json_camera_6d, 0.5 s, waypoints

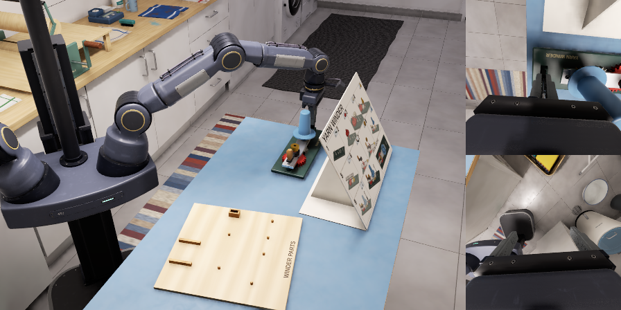R -746 111 942, 3 82 57, -91 26 -32, 110. L 277 -122 1646, 4 82 57, -42 53 -74, 7. Base. Camera 1768, -4 -82 -57
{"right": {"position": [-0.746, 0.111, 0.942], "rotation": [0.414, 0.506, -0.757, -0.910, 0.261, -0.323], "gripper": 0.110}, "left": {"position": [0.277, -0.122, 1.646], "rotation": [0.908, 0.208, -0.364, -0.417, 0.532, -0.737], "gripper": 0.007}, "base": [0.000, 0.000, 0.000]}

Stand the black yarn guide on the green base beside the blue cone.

{"right": {"position": [-0.747, 0.112, 0.942], "rotation": [0.414, 0.505, -0.757, -0.909, 0.262, -0.323], "gripper": 0.110}, "left": {"position": [0.277, -0.121, 1.646], "rotation": [0.909, 0.208, -0.361, -0.415, 0.531, -0.739], "gripper": 0.040}, "base": [0.000, 0.000, -0.001]}
